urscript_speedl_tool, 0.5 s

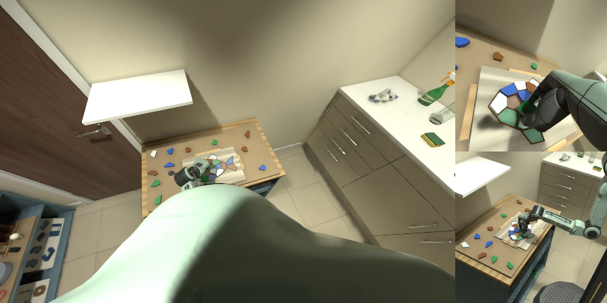R -159 846 374, 1 100 0, 34 0 94, 16, tips 20 32 149, 20 81 150, 8 53 76, -13 51 68. Base. Camera 936, 0 85 53, 100 0 0

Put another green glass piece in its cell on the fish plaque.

speedl(in_tool([0.042, -0.032, 0.017, -0.02, 0.00, -0.29]), a=5)
rq_move(252)
set_thumb([0.000, 0.000, 0.000])
set_index([0.000, 0.000, 0.000])
set_middle([0.000, 0.000, 0.000])
set_ring([0.000, 0.000, 0.000])
set_base([0.000, 0.000, 0.000])
